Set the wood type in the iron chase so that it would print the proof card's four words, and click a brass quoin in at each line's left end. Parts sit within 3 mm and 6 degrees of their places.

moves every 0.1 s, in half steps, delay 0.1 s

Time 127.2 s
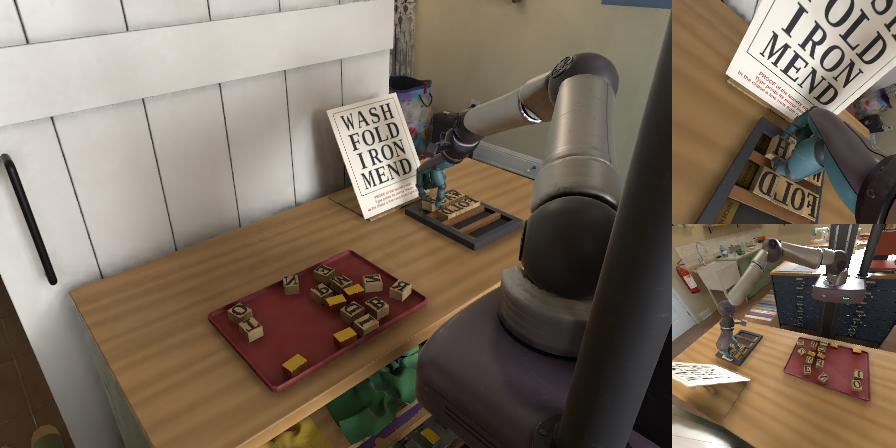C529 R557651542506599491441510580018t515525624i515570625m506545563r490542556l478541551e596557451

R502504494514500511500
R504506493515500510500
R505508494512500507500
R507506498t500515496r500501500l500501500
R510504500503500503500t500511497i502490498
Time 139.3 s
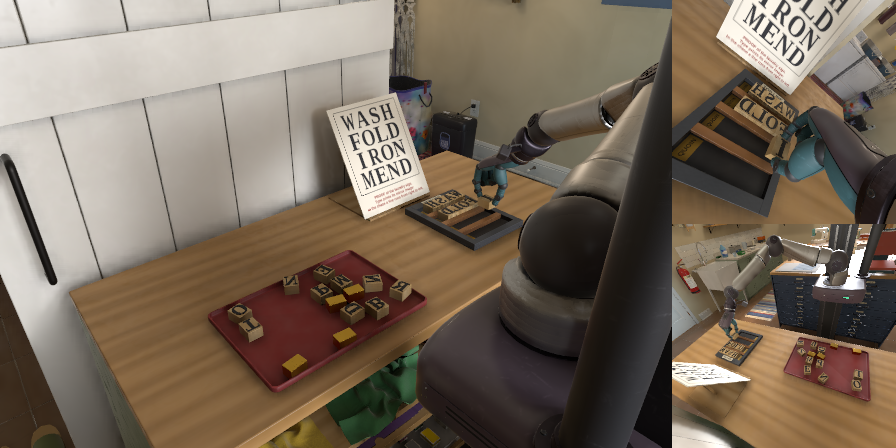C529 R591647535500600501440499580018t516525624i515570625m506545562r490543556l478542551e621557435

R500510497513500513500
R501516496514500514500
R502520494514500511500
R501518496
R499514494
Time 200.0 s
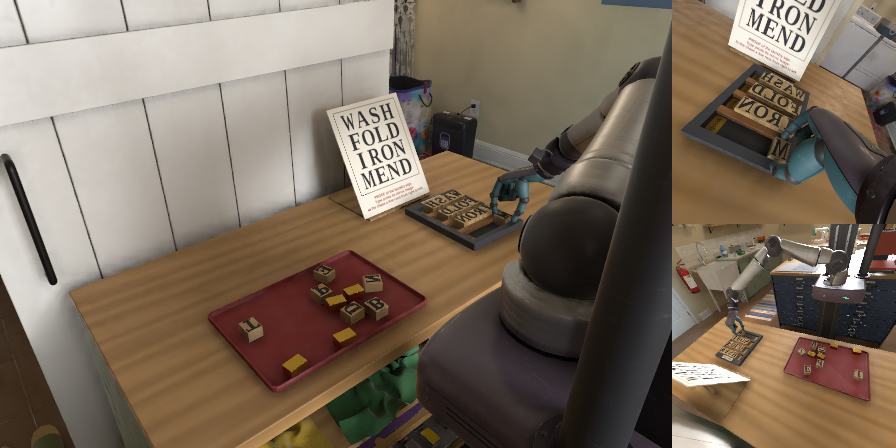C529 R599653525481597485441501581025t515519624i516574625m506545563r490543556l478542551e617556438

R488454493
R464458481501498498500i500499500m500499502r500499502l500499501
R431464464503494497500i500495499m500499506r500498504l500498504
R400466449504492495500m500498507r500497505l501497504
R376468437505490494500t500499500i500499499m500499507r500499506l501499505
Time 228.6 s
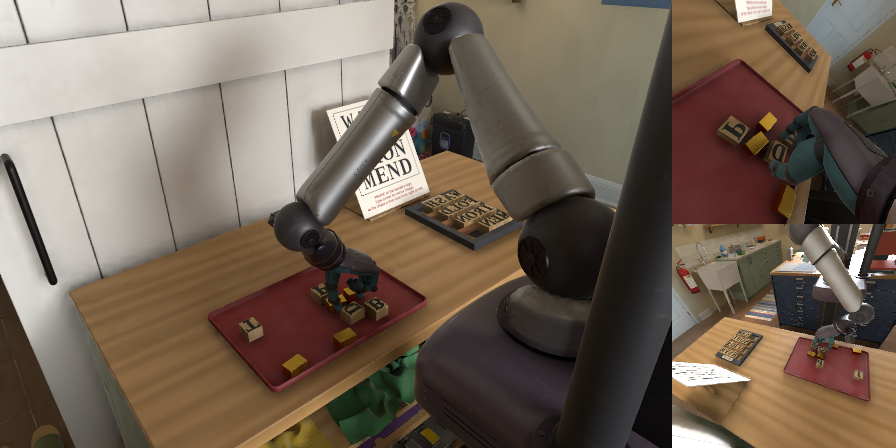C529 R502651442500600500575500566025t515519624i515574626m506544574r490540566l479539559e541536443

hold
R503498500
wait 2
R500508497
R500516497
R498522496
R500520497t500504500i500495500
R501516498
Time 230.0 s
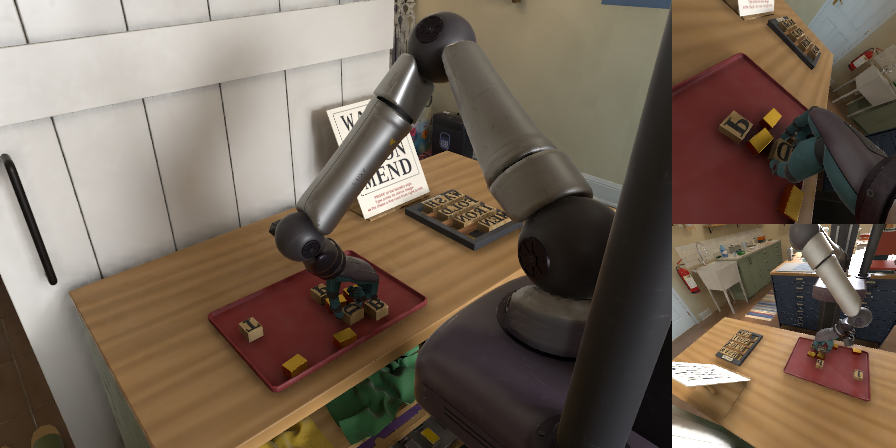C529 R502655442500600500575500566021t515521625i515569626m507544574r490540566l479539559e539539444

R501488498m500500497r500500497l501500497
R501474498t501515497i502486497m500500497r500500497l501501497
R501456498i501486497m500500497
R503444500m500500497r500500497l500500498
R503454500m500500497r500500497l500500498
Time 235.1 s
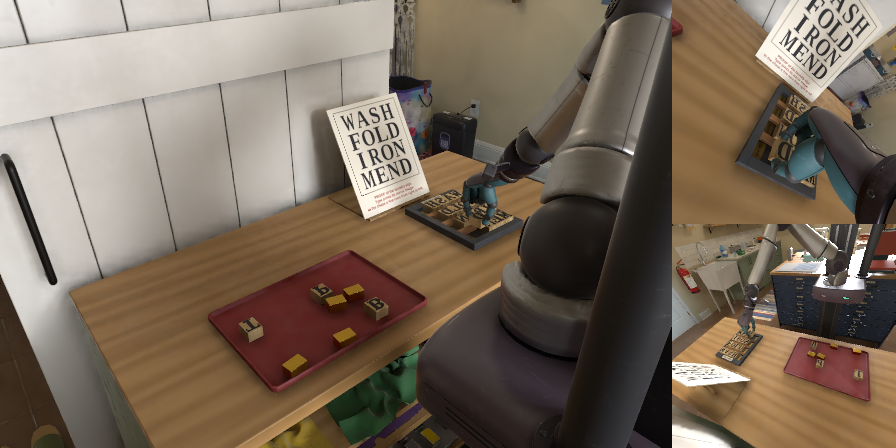C529 R578647511501600503442498582019t514523624i515569625m507545563r490542556l478542551e604529431

R502520494514502511500
R503516497
R500512497
R499506494
R502504491
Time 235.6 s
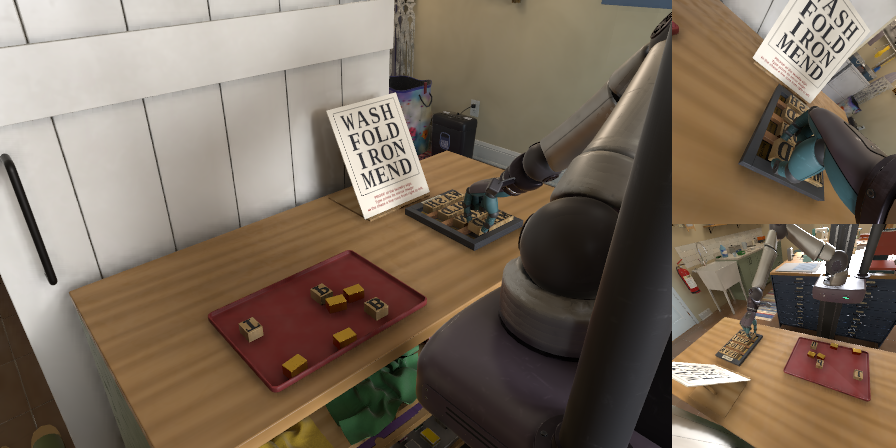C529 R578651511495599510444488582019t514523624i515569625m507545563r490542556l478542551e618538427

R502506494494500495500
R498506499488500490500
R496506505486500489500e411460543
R498506506488500490500
R504504508
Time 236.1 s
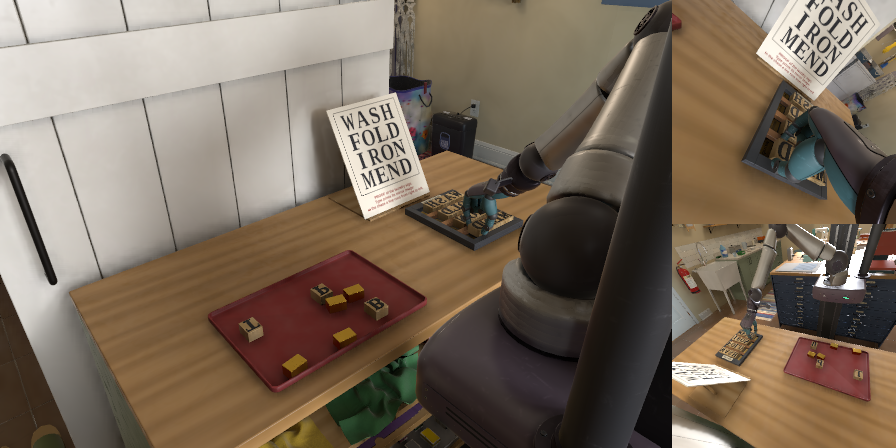C529 R578652510498600506444494582018t514524624i515569625m507545563r490542556l478542551e612535431

R506502508t502510498i502489498
R506500505t500504499i500496499
R504500501t500499500i500501500
Rt499497500i499504500
Rt499497500i500504500
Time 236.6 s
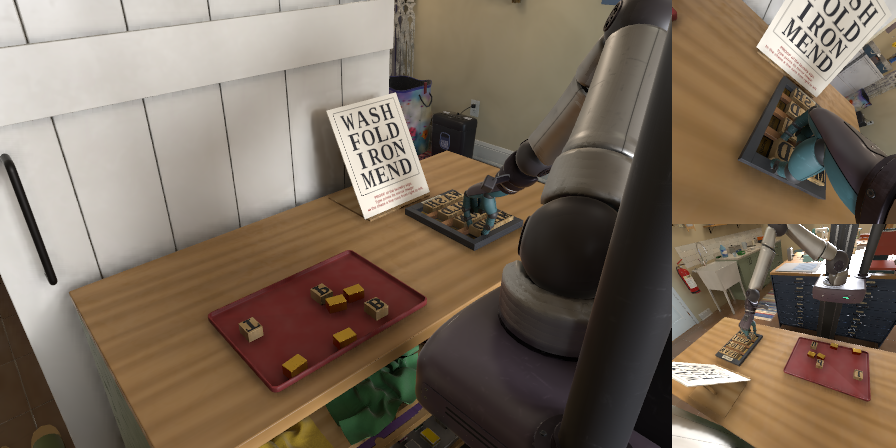C529 R579653511501600502444499583020t515522624i515570626m507545563r490542556l478542551e605534434

hold
hold
Rt500498500i500503500
hold
Ri500504500
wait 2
Ri499505501
Rt499498500
hold
R498494499i499506500
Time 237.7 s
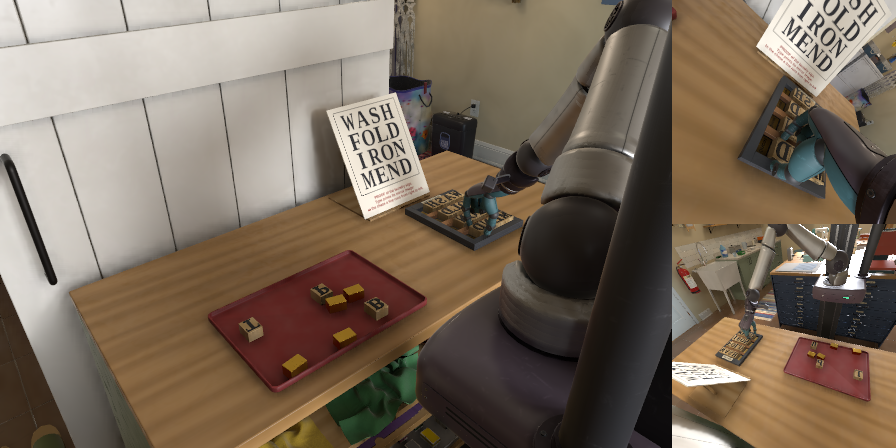C529 R579653511501600502444499583025t514519624i515572625m507545563r490542556l478542551e605534434

R498484499
R498470499t500502500
R498458499
R489454486500494500500m500500501
R472460464500484500500t501501500i501498500m500499505r500498503l500499501
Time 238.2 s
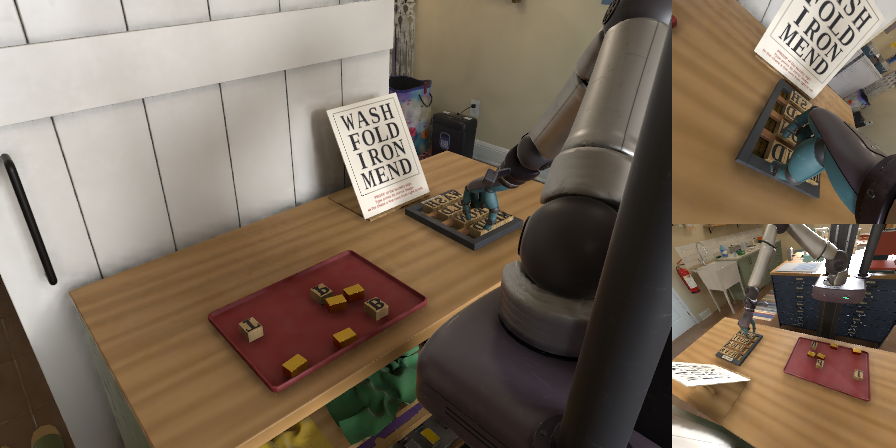C529 R579649512501600502444498583027t514519624i514578625m507545563r490542556l478542551e604531433

R447464436500470500500i501497500m500498507r500498506l501498505
R418466407500456500500i501497500m500499507r500498505l500498504
R399468387500444500500t500498500i500499500m500500506l501498506
R391476375498438499500r500500502
R386486371497436500500i500501500m500500503r500500502l501500504
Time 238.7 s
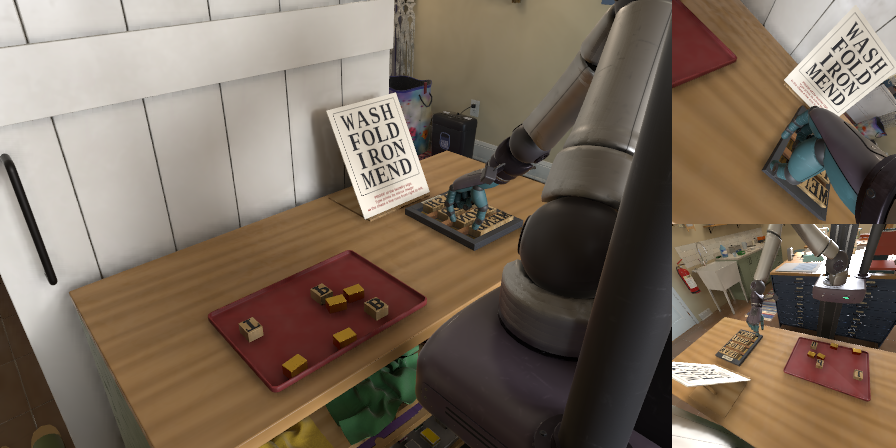C529 R565642496500600503424499565025t515519624i515575625m507543572r490540562l479539557e603523426

R386496368497436500500r500500502l500500502
R383502368497434500500r500500502
R386504368499434502500r500500502
R384504370499434502500r500500502
R386506368497436500500e456494519
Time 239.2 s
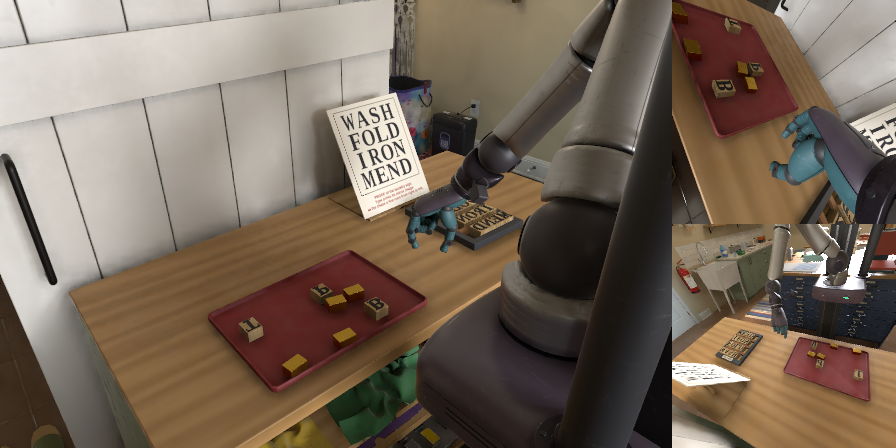C529 R542641470500600502403499525026t515518624i515576625m507543574r490540565l479539559e600519423

R384506370497436500500e444496527
R384508370497436500500e435498532
R386512371497436500500
R389522371500436500500
R395530378500440500500
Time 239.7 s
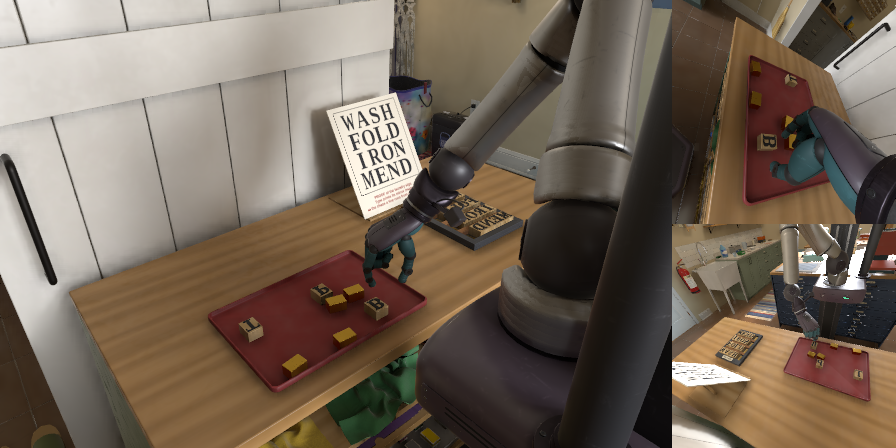C529 R518643444500600501402500479026t515518624i515576625m507543574r490540566l479539559e589518428

R407534393500446500500
R424532412500456500500
R443526433500468500500
R464518455500480500500
hold
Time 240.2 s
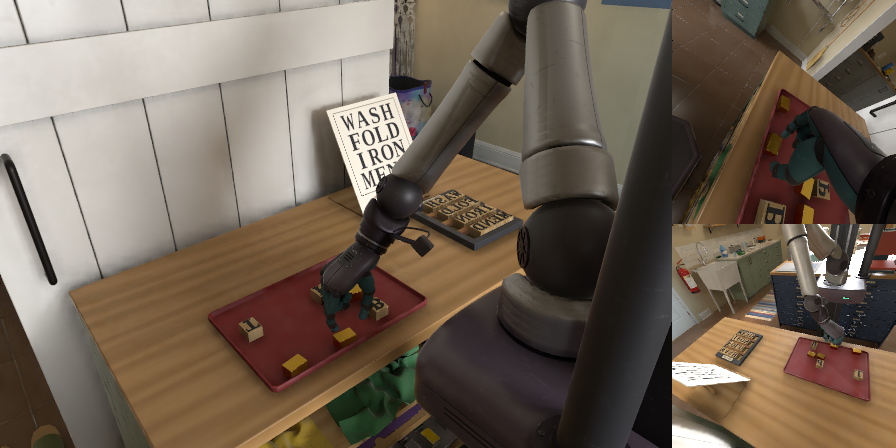C529 R501650425500600501414501449026t515518624i515576625m507543574r490540566l479539559e572524438

R493504489499496502500
hold
hold
hold
hold
hold
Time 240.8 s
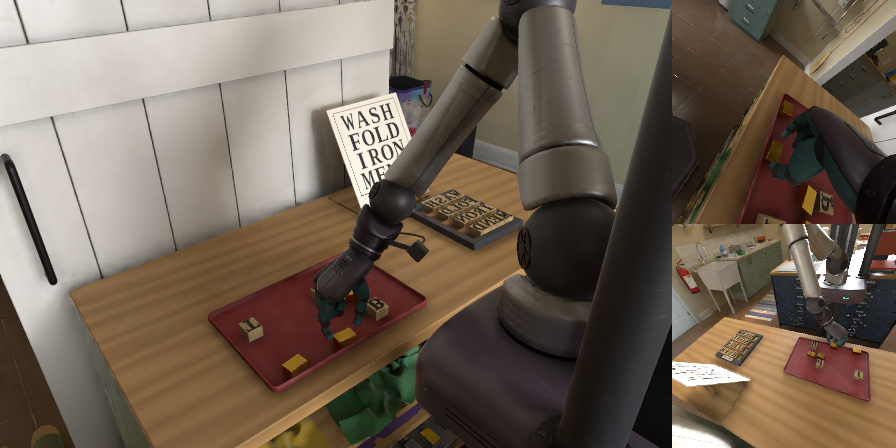C529 R499651423500600500416500446026t515518624i515576625m507543574r490540566l479539559e570526440

R503498500
hold
R503500500
R503500500
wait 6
R501508498500498500500
R500516500500496500500
R500522500
R501522498t500504500i500495500
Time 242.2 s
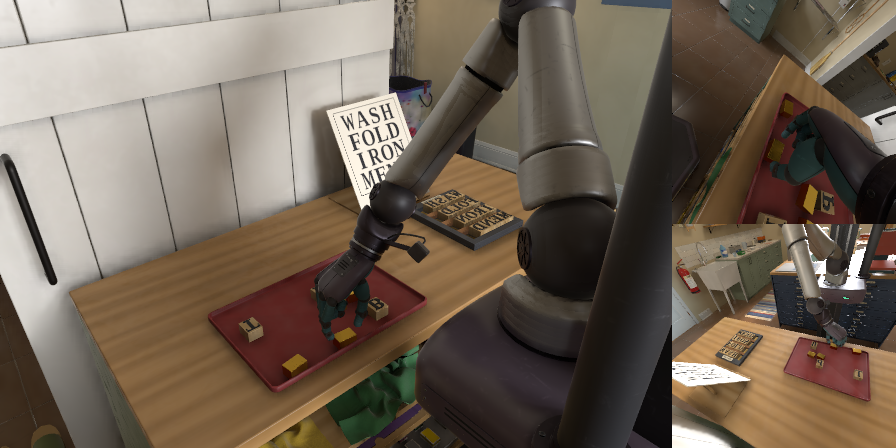C529 R500652423500600500416500445026t515518624i515576625m507543574r490540566l479539559e569527441

R501516498
R503510500i500495500
Rt500503500i500495500
Rt500503500i500495500
Rt500499501i500499500
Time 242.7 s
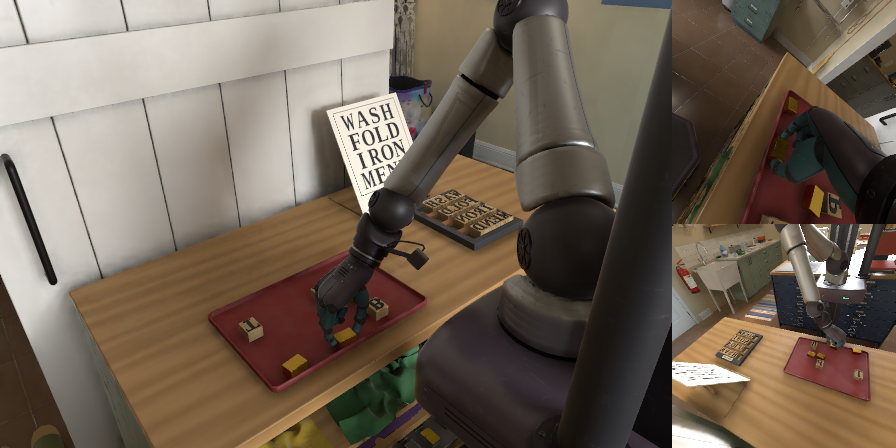C529 R500655423500600500417500444021t515521624i515571626m507543574r490540566l479539559e569530443

R501498498t501504500i501494499m499500499r500500499
R501490498t501510498i502489497m500500497r500500497l501500498
R501476498t501515496i502486496
R501456498m500500497r500500497l501501497
R501444498t501515497i501486497m500500497r500500497e500446456
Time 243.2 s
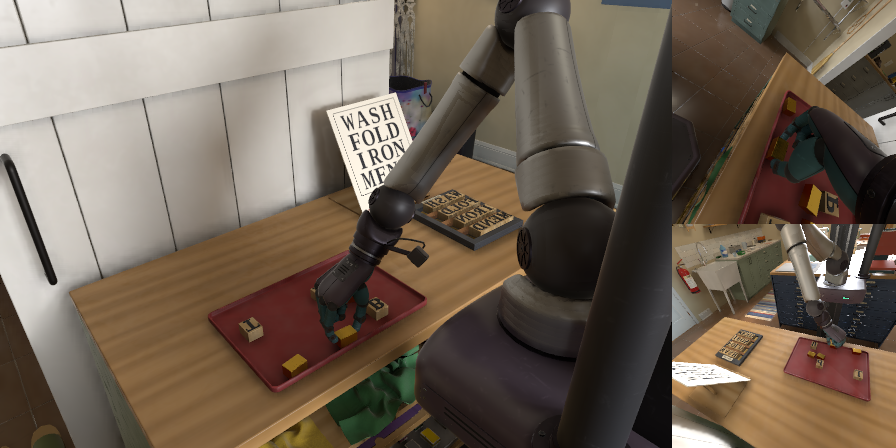C529 R500653423500600500417500445018t515523624i516568625m507543571r490540563l479539558e569529442

R501452498m500500497r500500497l501500497e498456462
R501472498m500500497r500500497l500500498e496474476
Re498492493
Ri502485496m500500497r500501497l500500498
hold
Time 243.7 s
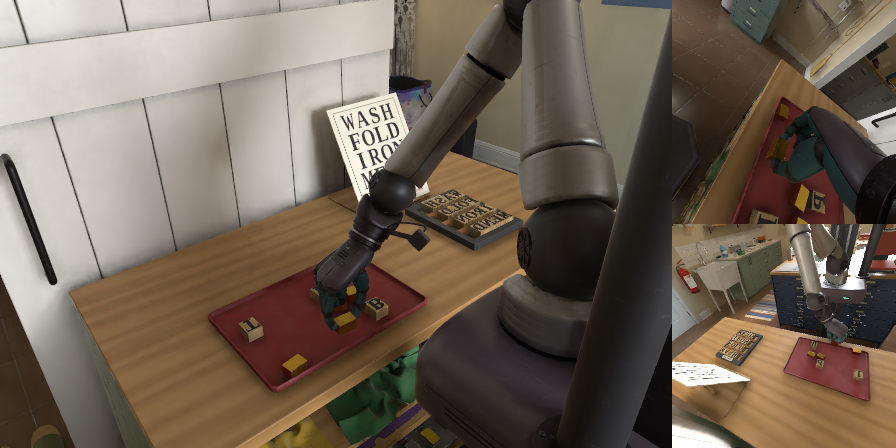C529 R500646423500600500417500445018t515523624i515569626m507543567r490540559l479540554e569521436

Rm500500497l500501498
R507494511500504500500
R518486535500514500500m500501498r499501499l500501499
R533476571500526500500
R549466604500540500500
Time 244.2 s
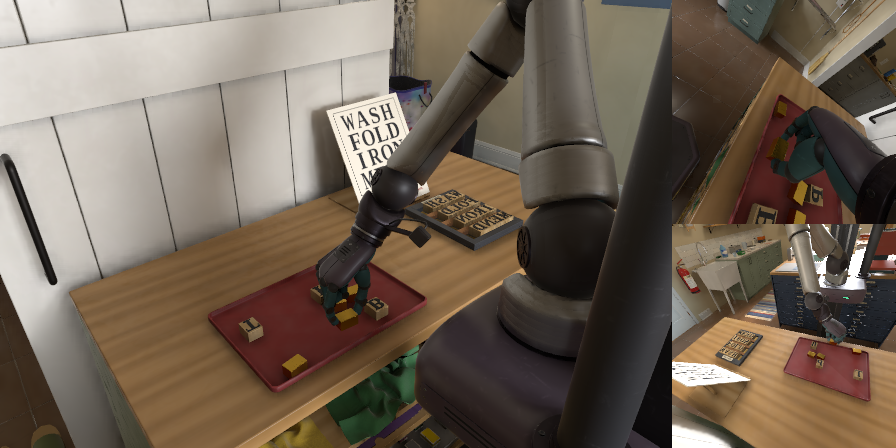C529 R501645426500600500415500448018t515523624i515568625m507544563r490541557l478541552e570521436

R561466627500548500500m500501499r500501499l500501499
R567470640502554501500
R569480644502556501500
R569490647503556500500
R568496648501556498500
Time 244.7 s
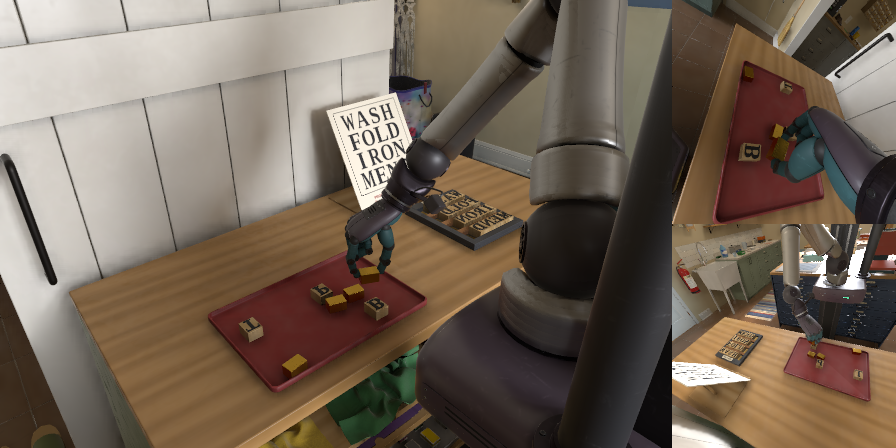C529 R513640453499600500402499480019t515523624i515568625m507545562r490542556l478542551e582518430

R568498648501556498500
R569498647503556500500e511516512
R569498647503558500500
R569498647503558500500
R569500647503558500500
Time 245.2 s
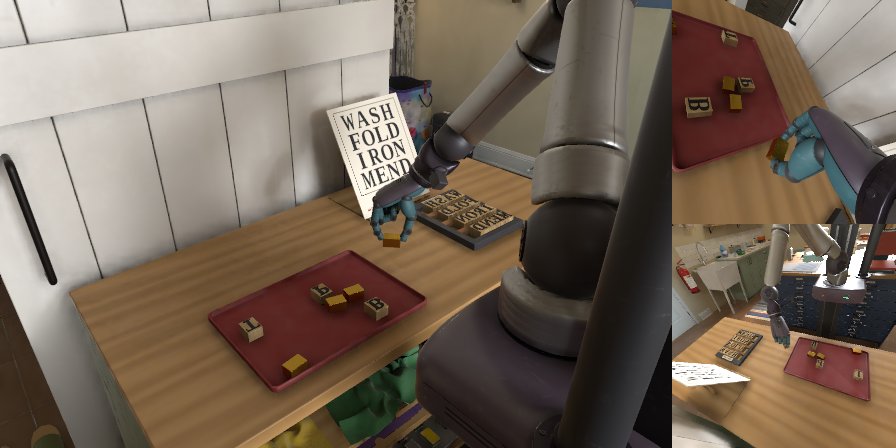C529 R525640480500600501401500516019t515523624i515568625m507545562r490542556l478542551e586521432

R568500648503556500500
R568502648503556500500
R566506647503556500500
R566516644503556500500
R562524636503552500500
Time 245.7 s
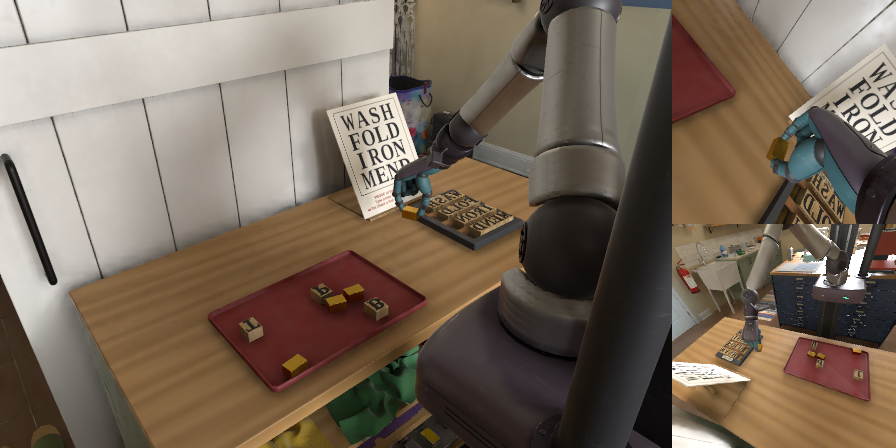C529 R541641514501600501418500557019t515523624i515568625m507545562r490542556l478542551e584527438

R555528622503548500500
R546528599504538498500
R533522573504530498500
R519514546501518498500
R509506523501510498500
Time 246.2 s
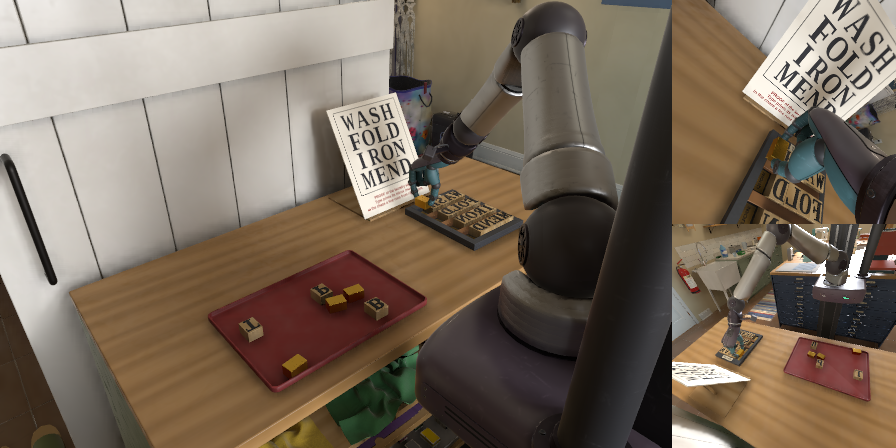C529 R551646536501600502438499578019t515523624i515568625m507545562r490542556l478542551e578538447

hold
hold
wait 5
R498498496
hold
hold
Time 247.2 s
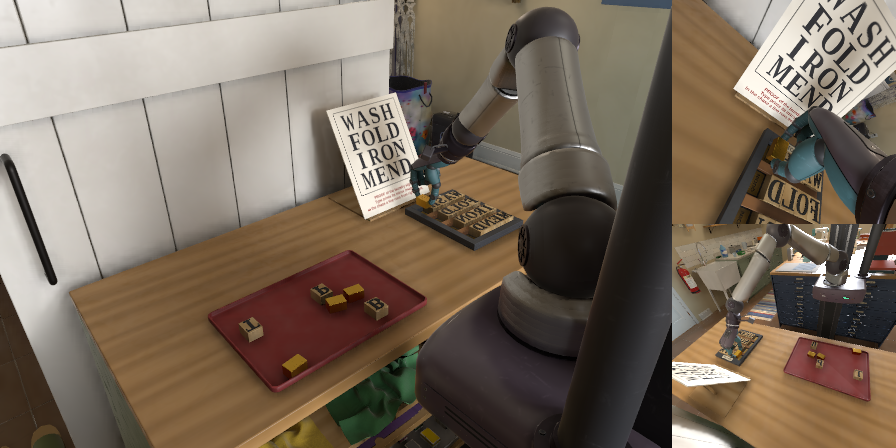C529 R552647538502600502440500580019t515523624i515568625m507545562r490542556l478542551e576540449

hold
hold
Rt500515496r500501500
hold
hold
R501504496508500506500
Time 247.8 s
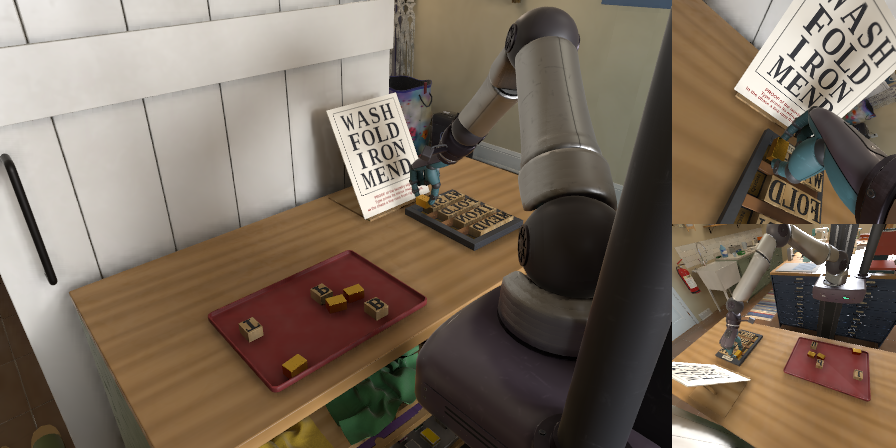C529 R551647538502600502440500580019t514523624i515568625m507545562r490543556l478542551e576540449

R501510496515500510500
R502516494518500512500
R504514495515500510500
R504510498
R506508502
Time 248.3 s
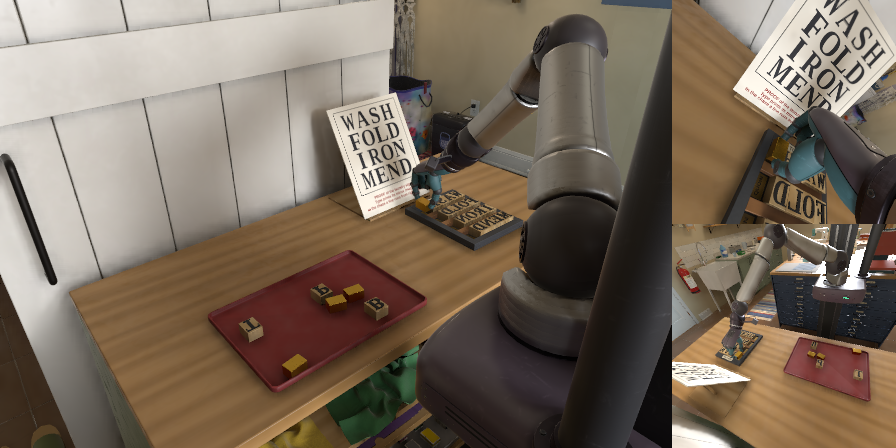C529 R552649538496599511440489580019t514523624i515568625m507545562r490543556l478542551e587542448

R506508502
R504508501
R504504495
R504502493e496500502
R501504493494500495500e464492507
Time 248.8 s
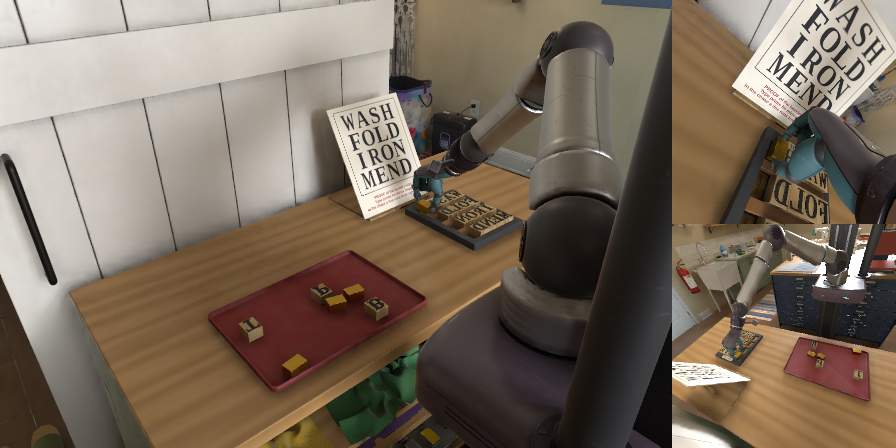C529 R553651539495599512440488579019t514523624i515568625m507545562r490543556l478542551e590545448

R497504497486500491500
R494508501486500489500
R493508502489500491500t501510498i502488497
R497506500494500495500t501504499i501496499
R500502500497500497500t500499500i500501500
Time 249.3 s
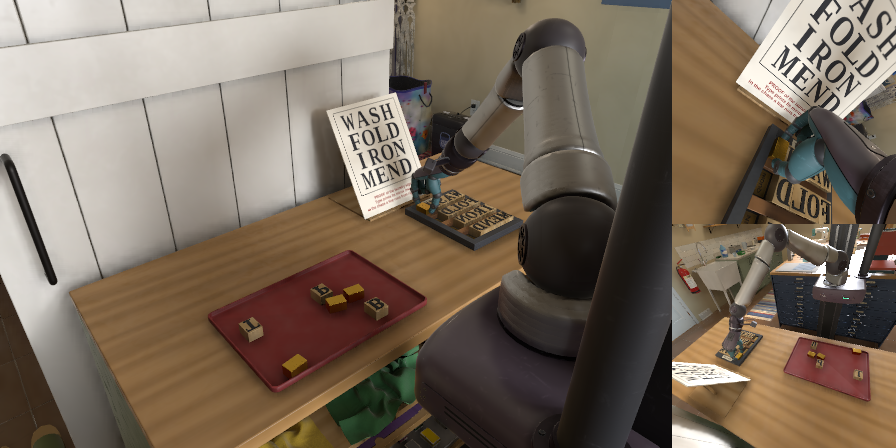C529 R552653538500600505440496580019t514523624i515569625m507545562r490543556l478542551e580544450

Rt500497500i500503500
R500500497t500495500i500505500
hold
hold
Rt500497500
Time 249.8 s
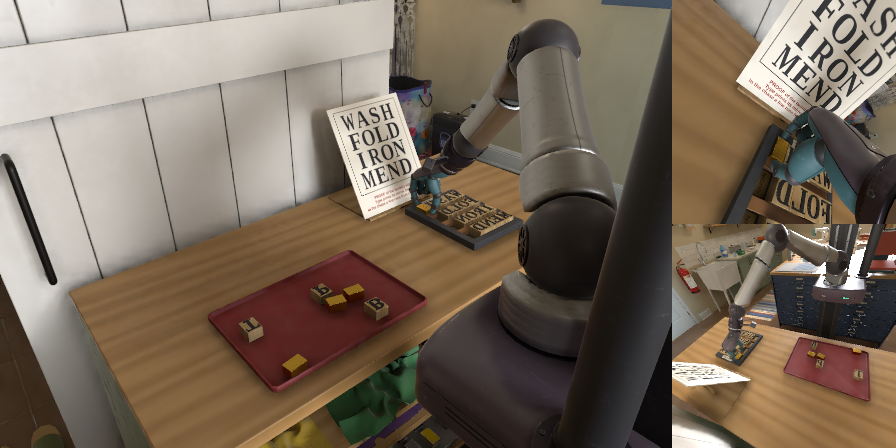C529 R552653539501600503440498580026t514519623i515575625m507545562r490543556l478542551e578544451

hold
Rt500497501
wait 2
R500494497
R500490497
R500480497t500498500
R501474496498500499500t501501500i500501500m500499505r500499502l501498502
R507476488492500494500t501502500m500498507r500498506l501497503
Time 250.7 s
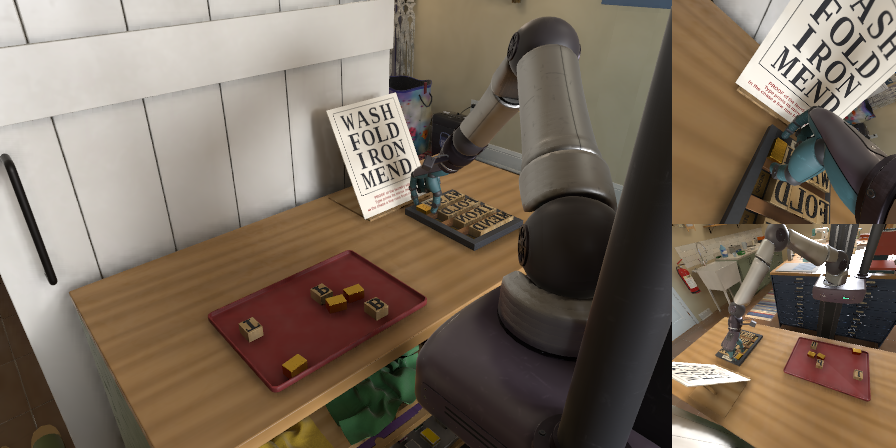C529 R552652539501600503440498580029t514516624i515575625m507545562r490543556l478542551e578543450

R514482480484500487500m500499508r500499504l500499504
R519484474477500484500m500500506r500499503l500499503
R521488471474502481500m500500505r500500502
R516496477481502485500i500499500l500500502
R510506488r500500502l501500502
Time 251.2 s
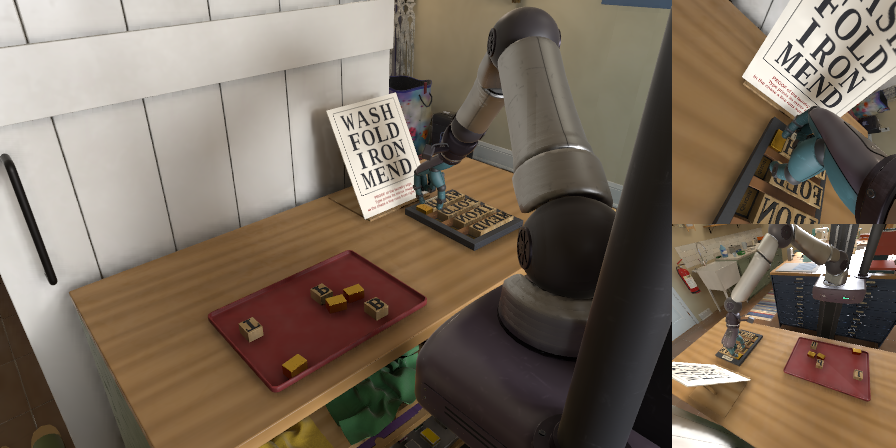C529 R555649535509599493440511579027t515518624i515576625m507544572r490541561l478539556e570539449

R505514494r500500502
R503518497r500500502l500500502
R501520496r500500502l500500502
R501524496i500501500
R502528494i500503500r500499501
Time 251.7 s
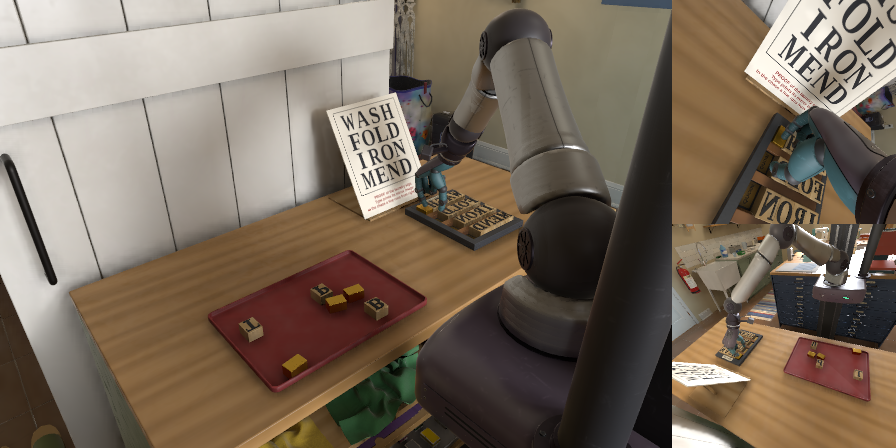C529 R556650534512599489441516579025t515518624i515573625m507543574r490541565l478539559e567540450

Ri500504501r500499501
R504516493i500505502
R505504491i500507502
R505492491i500508502
R502484494
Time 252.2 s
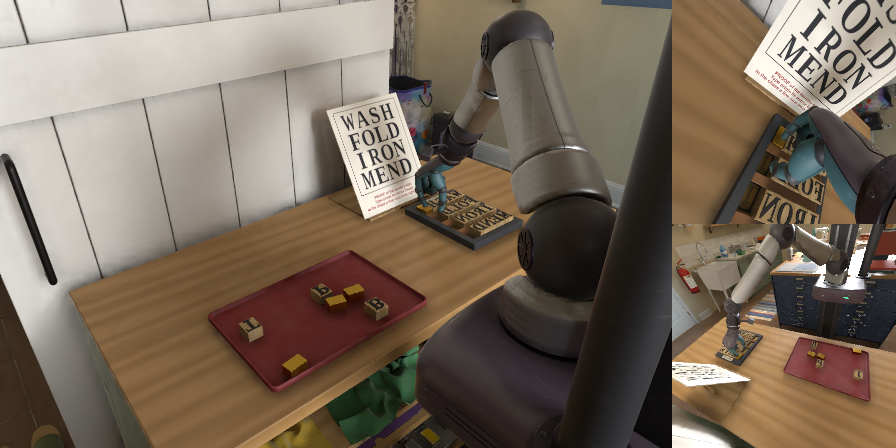C529 R556650534512599490441515579025t515518624i515573625m507543574r490540566l479539559e567540450

R493488505506498505500i500506501
R485492516516498513500
R481502520523498519500i500498499
R479508522523500519500i500496499
R485514516520500514500
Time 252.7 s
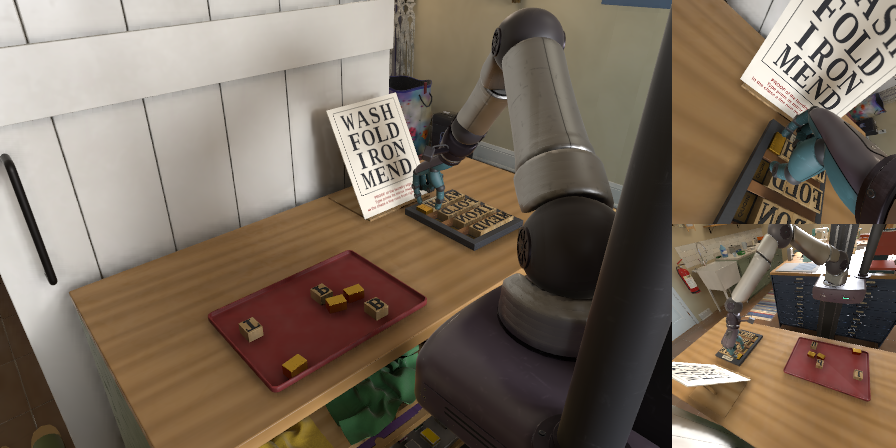C529 R554649536506600497440506580027t515518624i515578626m507543574r490540566l479539559e572540449

R491520508
R496520502
R498518499502500501500
hold
hold
